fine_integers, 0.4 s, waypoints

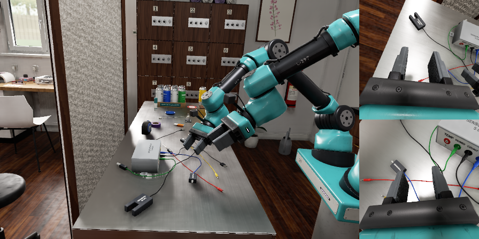R 691 147 91, 50 63 -59, 79 -62 1, 46. L 608 347 208, 77 25 -59, 33 -95 2, 40. Camera 639 1025 479, 11 -95 -30, -99 -13 4
69085,14678,9058,-22475,-11032,-11427,4569,60840,34660,20812,-26481,-4571,-13503,3962

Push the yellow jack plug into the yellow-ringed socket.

63883,16534,9281,-18198,-15409,-9337,4569,60840,34652,20815,-26478,-4573,-13501,3962
